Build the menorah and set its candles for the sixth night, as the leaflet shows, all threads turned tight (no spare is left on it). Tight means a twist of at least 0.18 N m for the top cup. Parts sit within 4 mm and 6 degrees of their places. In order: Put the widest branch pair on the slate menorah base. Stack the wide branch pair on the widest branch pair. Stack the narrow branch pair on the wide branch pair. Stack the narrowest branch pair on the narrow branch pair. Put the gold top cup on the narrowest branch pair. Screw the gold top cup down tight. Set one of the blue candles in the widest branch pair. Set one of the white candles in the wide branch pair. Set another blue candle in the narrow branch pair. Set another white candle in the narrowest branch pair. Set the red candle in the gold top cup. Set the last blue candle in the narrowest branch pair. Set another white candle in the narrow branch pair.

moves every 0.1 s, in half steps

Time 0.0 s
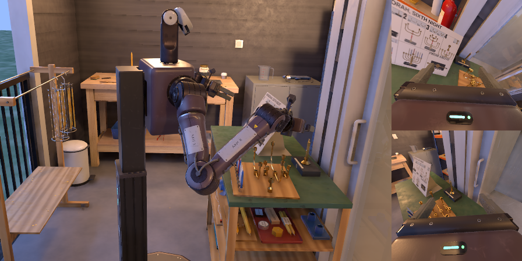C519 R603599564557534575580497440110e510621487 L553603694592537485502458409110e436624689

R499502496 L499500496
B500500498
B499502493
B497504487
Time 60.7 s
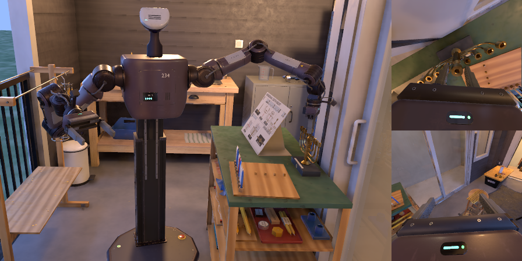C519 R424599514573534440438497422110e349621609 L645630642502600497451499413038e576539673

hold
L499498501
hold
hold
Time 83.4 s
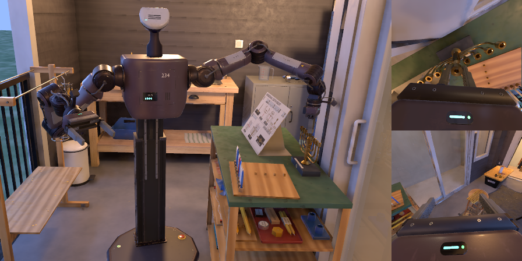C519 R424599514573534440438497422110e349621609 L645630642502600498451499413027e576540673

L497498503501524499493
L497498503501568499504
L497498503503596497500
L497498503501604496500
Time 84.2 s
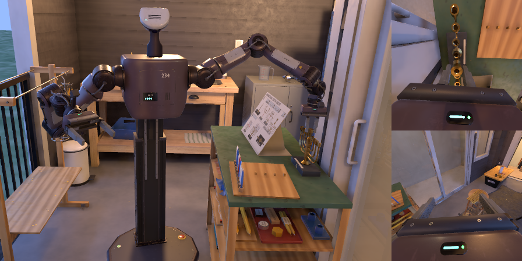C519 R424599514573534440438497422110e349621609 L645630642501600498402502519027e574531666

L496498501501582496500
L496496501501538499500
hold
L494496503499500499500
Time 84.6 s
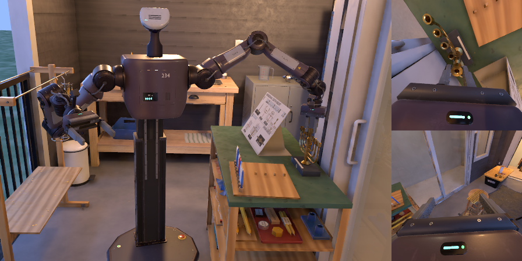C519 R424599514573534440438497422110e349621609 L645630642502600498416502554027e573528663

hold
hold
L496498501500498500511
hold
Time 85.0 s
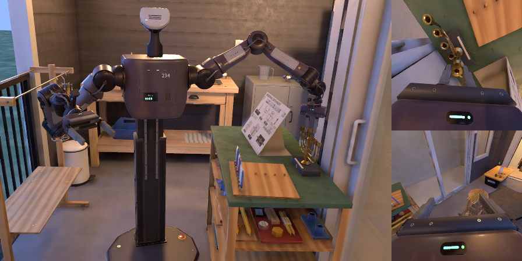C519 R424599514573534440438497422110e349621609 L645630642501600498416502554027e573528663

hold
hold
L497496503499500499500
hold
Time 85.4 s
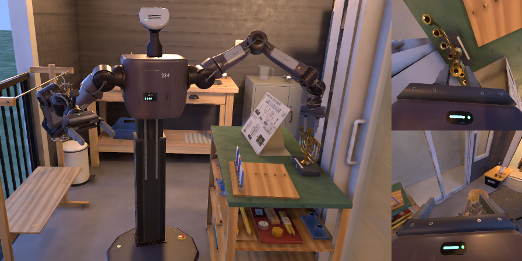C519 R424599514573534440438497422110e349621609 L645630642502600498416502554038e573528663

L499498501499476499500
L499498499499432501500
L497498500499402501500
L499498501499394501500
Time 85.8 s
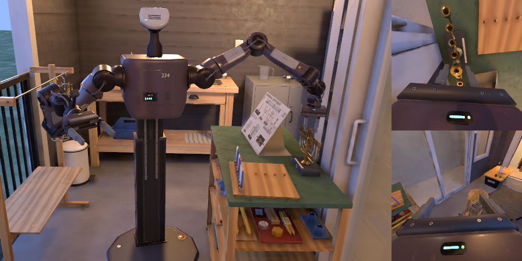C519 R424599514573534440438497422110e349621609 L645630642502600498401502513038e574531666

L497498503497396503500
L496498501497396503500e510534527
L499496501499394501500
L499498501499394501500
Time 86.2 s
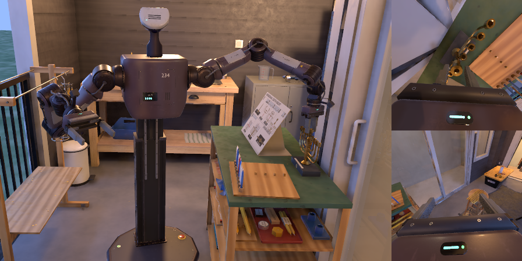C519 R424599514573534440438497422110e349621609 L645630642502600498422500437038e576538672

L496498501499420501500
L496498501499462501500
hold
hold
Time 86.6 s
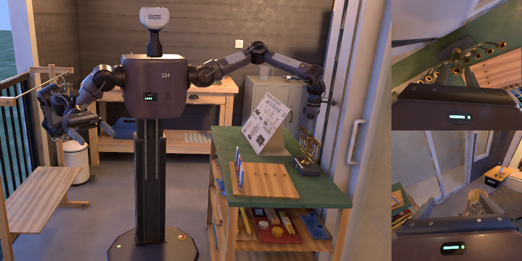C519 R424599514573534440438497422110e349621609 L645630642502600498451499413038e577541673

L499498501500502500483
hold
hold
hold
